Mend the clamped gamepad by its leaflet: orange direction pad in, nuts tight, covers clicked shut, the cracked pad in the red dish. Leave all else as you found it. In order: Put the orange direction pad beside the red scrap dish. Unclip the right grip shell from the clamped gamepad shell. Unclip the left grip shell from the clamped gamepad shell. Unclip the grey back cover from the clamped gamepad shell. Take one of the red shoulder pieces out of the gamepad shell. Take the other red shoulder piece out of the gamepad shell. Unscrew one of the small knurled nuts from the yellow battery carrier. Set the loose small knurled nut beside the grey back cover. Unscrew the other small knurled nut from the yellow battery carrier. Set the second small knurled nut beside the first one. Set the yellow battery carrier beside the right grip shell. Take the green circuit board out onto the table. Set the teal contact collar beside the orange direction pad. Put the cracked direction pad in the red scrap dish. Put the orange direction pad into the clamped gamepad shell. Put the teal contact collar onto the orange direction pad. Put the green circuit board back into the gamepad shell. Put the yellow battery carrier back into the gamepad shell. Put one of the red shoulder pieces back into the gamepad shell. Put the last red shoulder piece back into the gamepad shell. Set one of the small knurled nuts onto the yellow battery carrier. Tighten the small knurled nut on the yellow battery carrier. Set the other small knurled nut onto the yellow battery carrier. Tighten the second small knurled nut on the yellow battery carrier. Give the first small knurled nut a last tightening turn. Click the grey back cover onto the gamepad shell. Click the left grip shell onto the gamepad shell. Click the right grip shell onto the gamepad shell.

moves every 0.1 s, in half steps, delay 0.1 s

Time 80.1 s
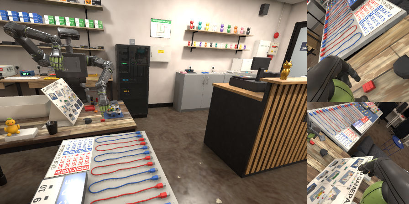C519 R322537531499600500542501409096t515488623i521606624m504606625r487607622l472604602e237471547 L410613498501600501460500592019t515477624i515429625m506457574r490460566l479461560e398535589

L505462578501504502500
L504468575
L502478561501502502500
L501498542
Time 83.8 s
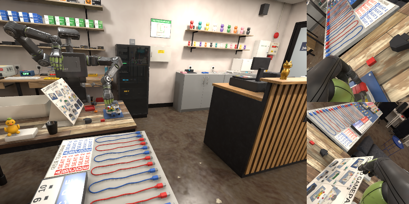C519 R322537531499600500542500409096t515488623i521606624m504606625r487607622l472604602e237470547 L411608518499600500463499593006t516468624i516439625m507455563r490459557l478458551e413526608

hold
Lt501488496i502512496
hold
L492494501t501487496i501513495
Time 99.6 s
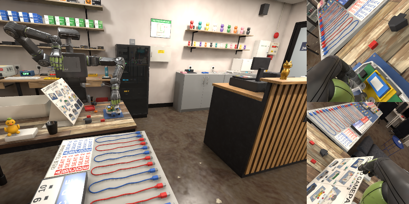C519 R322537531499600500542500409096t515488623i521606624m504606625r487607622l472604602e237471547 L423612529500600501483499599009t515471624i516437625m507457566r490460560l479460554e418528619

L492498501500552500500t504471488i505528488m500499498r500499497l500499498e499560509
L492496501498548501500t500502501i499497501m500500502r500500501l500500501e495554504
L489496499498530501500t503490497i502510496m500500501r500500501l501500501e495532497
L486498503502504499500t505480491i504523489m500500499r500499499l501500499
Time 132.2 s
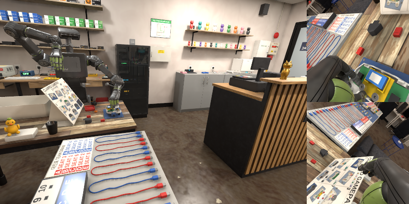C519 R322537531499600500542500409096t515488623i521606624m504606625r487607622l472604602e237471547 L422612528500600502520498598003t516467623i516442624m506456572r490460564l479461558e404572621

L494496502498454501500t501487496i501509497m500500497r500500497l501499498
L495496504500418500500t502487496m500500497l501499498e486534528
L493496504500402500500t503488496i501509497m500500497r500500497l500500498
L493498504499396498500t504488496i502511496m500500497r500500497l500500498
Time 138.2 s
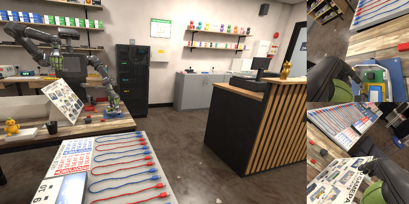C519 R322537531499600500542500409096t515488623i521606624m504606625r487607622l472604602e237471547 L421612530499600502421498562012t515472624i515434625m507457574r490460566l479461559e395582618

hold
L502498499500542500500
L504498501500584500500
L506496500498600501500
L503498497500604500500t499500500i500501500
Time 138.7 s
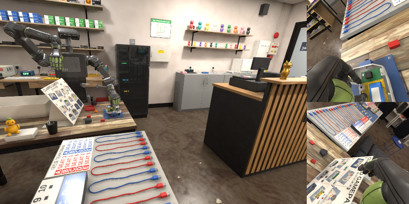C519 R322537531499600500542500409096t515488623i521606624m504606625r487607622l472604602e237471547 L422612530499600502443498582011t516471624i515435626m507457574r490460566l479461559e398580622

L496496495500604500500t500496499i501506498
L492494494498596501500t500490498i501510497m500500497r500500497l500500498
L492494496498560501500t501486496i502514496l501500497
L494496500498514501500t501488497i502511497m500500497
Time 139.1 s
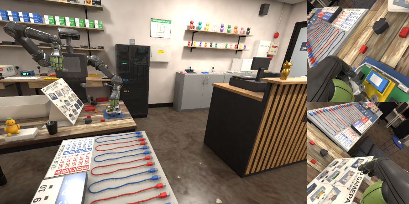C519 R322537531499600500542500409096t515488623i521606624m504606625r487607622l472604602e237471547 L422612529500600502514498599004t516468623i516440624m507457573r490460565l479461559e404572621

L494496502498462501500t501490497i501507498m500500497r500500497l501499497
L495498504500422500500t502488496i501509497m500500497e486532528
L496498506500404500500m500500497r500500497l500500498
L495498504497398499500t504488496i502511496m500500497r499500497l500500498
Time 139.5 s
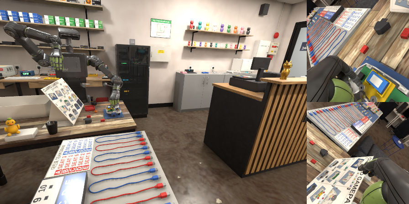C519 R322537531499600500542500409096t515488623i521606624m504606625r487607622l472604602e237471547 L422612529500600502495498600001t513465623i516442624m507456569r491460561l479460555e403575624

L495498504497394499500t505489497m500500497l500500498
L495496504497398499500t504491498i502509497r500500498
L495496504499434498500t501497499i500504499m500500501r501500500l501500500
L496496501499480498500t500501500i500499500r501500502l500500501
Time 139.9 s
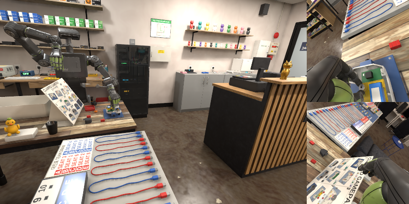C519 R322537531499600500542500409096t515488623i521606624m504606625r487607622l472604602e237471547 L422612530499600501428498570000t513464623i516442624m507456566r490460558l479460553e396581620

L500498500500534500500t500502500i500498500
L503498501500576500500i500499500l500500501
L504498501500596500500
L503496497500602500500t502502501i499497501m499500507r499500506l500501506
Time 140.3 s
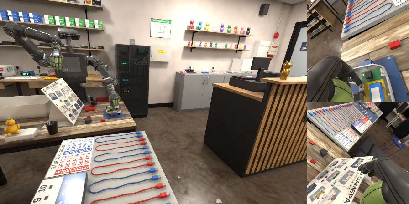C519 R322537531499600500542501409096t515488623i521606624m504606625r487607622l472604602e237471547 L422612530499600502442498581004t513467623i516440624m507456567r491460560l479460554e399580623

L498494494500602500500t502497500i500502499m499500506r499499505l500501505
L494494494500596500500t503492499i501507498m500500502r499499501l500500501
L492494496498564501500t501500501i500501501m500500502r500500501l500500501
L493494498498522501500t501498499i499500500m500500501r500500501
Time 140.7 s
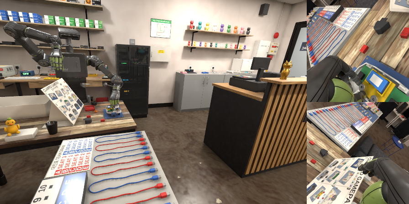C519 R322537531499600500542500409096t515488623i521606624m504606625r487607622l472604602e237471547 L422612529500600502512498599003t515466624i516441624m506457573r490460565l479461558e404572622

L494496502500472500500t501492497i500505498m500500499r500500499l501500500
L497498505500428500500t501499500i500499500m500500501r500500501l500500501
L497498505497406499500
L495498504497400499500
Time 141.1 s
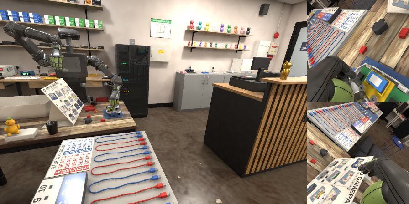C519 R322537531499600500542501409096t515488623i521606624m504606625r487607622l472604602e237471547 L422612529500600502498498600002t514466623i516441624m506457572r490460564l479461558e404574624

L495498504497396499500
L499496503499394498500t501503500i499497500
L499496504499424498500t500504500i499495500
L499496504t500504500
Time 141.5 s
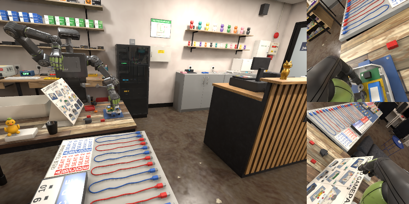C519 R322537531499600500542500409096t515488623i521606624m504606625r487607622l472604602e237471547 L421612530499600501430498572005t515467624i516438625m506457574r490460566l478461559e398580621

L503498503500524500500i500498500
L505498503502572499500
L506496500500594500500
L503496497500598500500t499499500
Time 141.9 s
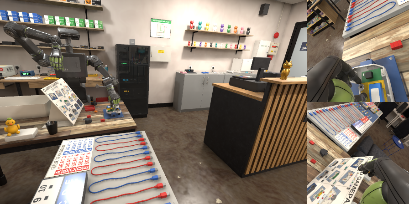C519 R322537531499600500542500409096t515488623i521606624m504606625r487607622l472604602e237471547 L422612530499600502439498579010t516471624i515435625m506457574r490460566l478461559e399579623

L499496496500598500500t499497500i500502500
L494496494500600500500t500492498i501507498m500500498r500500498l501500499
L492494494498578501500t500497500i500504500m500499500r500500501l501500500
Lt500499500i500501500m500499500r500500501
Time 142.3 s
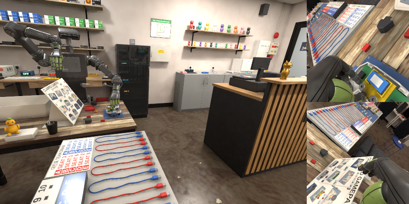C519 R322537531499600500542500409096t515488623i521606624m504606625r487607622l472604602e237471547 L422612529500600502507498600006t515467624i516438625m506457574r490460565l479461559e405572623

L494496500498486501500t500494498i500504499m500500499r500499499l500500499e493512504
L495498504500440500500t501487496i501509497m500500497r500500497l500500497e479538520
L497498505500412500500t502485495i502511496l501500497
L497498505499400498500i502511496m500500497r500500497
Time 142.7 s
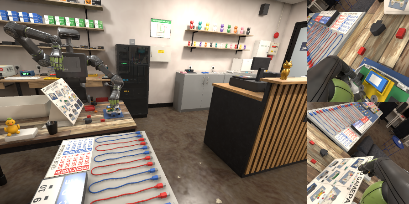C519 R322537531499600500542500409096t515488623i521606624m504606625r487607622l472604602e237471547 L422612529500600501503499600002t513466623i516441624m506456572r490460564l479461558e404574623

L495498504499396498500m500500497r500500497l501499497
L495498504497394499500m500500497
L497496503497414499500t503494498i501506498m500500499r500500499l500500499
L497496503499456498500t500499500i500501500m500500502r500500502l500501502
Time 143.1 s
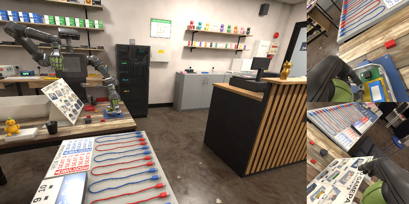C519 R322537531499600500542500409096t515488623i521606624m504606625r487607622l472604602e237471547 L422612530499600501434498575000t513464623i516442624m507456569r491460561l480460555e397581621

L501496502501506497500t500502500i500498500r500500502
L503496501502558499500t500502500
L504498501500590500500
L503498497500600500500
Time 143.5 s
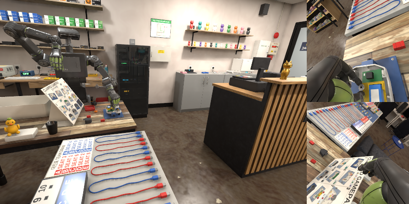C519 R322537531499600500542501409096t515488623i521606624m504606625r487607622l472604602e237471547 L422612530499600502435498576004t512466623i516440624m507456571r491460563l479461556e397581621

L500496494500602500500t503500501i499498501m500501503r499500503l500500503
L496494493501604502500t503494499i500504499m500501501r499499501l500499502e517466475
L494494496498584501500t503491498i501507498m500500497r500499498l500499499
L493494498498542501500t502487496i502511496m500500497r500500497
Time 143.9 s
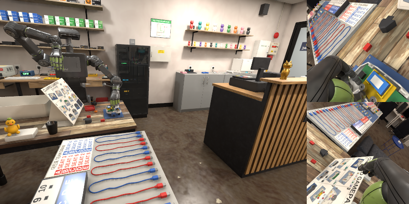C519 R322537531499600500542500409096t515488623i521606624m504606625r487607622l472604602e237471547 L422612529500600502504498600003t514466623i516439625m507457573r490460565l479461558e403574622

L494496500500492500500t502486496i501509497m500500497r500500497
L494496502500444500500m500500497r500500497l501499498
L495496504497414499500t504487496l501499498
L493496504497400499500i501509497m500500497r500499497l500499498
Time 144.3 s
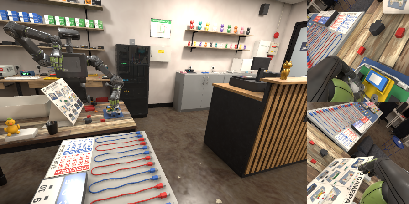C519 R322537531499600500542501409096t515488623i521606624m504606625r487607622l472604602e237471547 L422612529500600502505498600000t512464623i516442623m507456568r490460561l479460556e403574622

L493496504497396499500m500500497r500499497l500500498
L494498502497394499500i502511496m500500497l500500498
L494496502497410499500t503493498i501507498m500500499r500500499l500500499
L496496501499450498500t500499500i500501500m500500501r500500501l500500501
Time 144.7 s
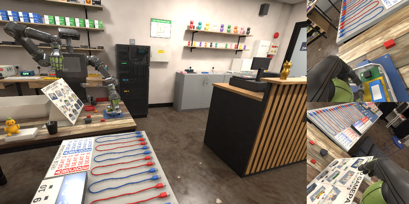C519 R322537531499600500542500409096t515488623i521606624m504606625r487607622l472604602e237471547 L422612530499600501436498577000t512463623i516442624m507456565r490459558l479459553e397581622

L498496501t500502500i500498500m500500502
Lt500503500i500498500
hold
Lt501501500i500499500
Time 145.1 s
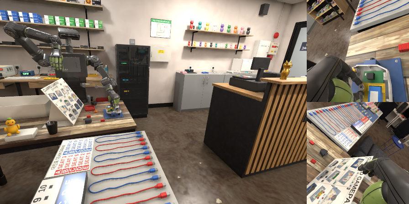C519 R322537531499600500542500409096t515488623i521606624m504606625r487607622l472604602e237471547 L422612530499600501421498561003t512466623i516439624m507456566r490459559l478459554e394582618

hold
Lt501503500m500500502r500500502l500500501
L499496503500504500500t501503501i499499501r500502503l501501502
L501498502500536500500t501503501i499499501m500499503l501501503
L504498501500574500500t502502501i500498501m499499503r500501503l501502503
L504496499500596500500t502502500i500498500m499499503l500501503
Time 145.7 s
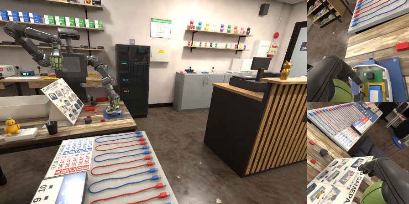C519 R322537531499600500542500409096t515488623i521606624m504606625r487607622l472604602e237471547 L422612530499600502428498569008t513469624i515438625m507456568r490460561l479460556e396582620

L503496497501602502500t502500500i500499500m499501505r500499504l500500503
L498496494501602502500t501495499i500505499m500501503r500499502
L494496494498598501500t500498500i500501500m500501503r500500502
L492494496498568501500t500498500i500502500
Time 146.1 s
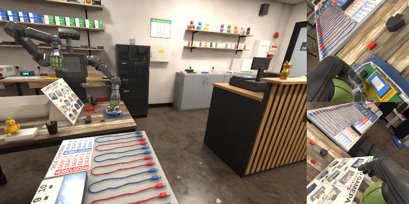C519 R322537531499600500542500409096t515488623i521606624m504606625r487607622l472604602e237471547 L422612529500600502493498600008t515469624i516437625m506456573r491460565l479461559e404575623

Lt500494499i501505499m500500499r500500499l500500499
L490496501498478501500t501488496i502511496m500500497r500500497l500500497
L491498505500434500500t501486496i502513496l501500497
L494498506500408500500t503486495m500500497r500500497
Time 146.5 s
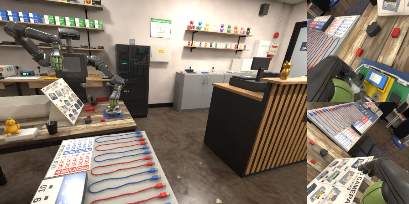C519 R322537531499600500542501409096t515488623i521606624m504606625r487607622l472604602e237471547 L422612529500600501515499599002t514466624i516442624m506457572r491460564l479461558e405572622

L493498504498400501500t504488496i502511496m500500497r500500497l501499498e472536505
L493498504497396499500i502512496m500500497l500500498
L494498502499394498500t505490497l500500498
L494496502499422498500t503495499i501506498l500500499
